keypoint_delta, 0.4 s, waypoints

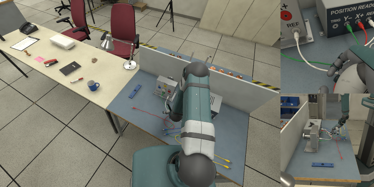R 211 925 491, -52 77 38, 84 39 37, 13, tips 17 27 106, 17 67 108, 7 44 74. Base. Camera 1010, 0 81 59, 100 0 0

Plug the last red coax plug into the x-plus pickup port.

R393515538503516455485504473t500500500i499501500m500500500
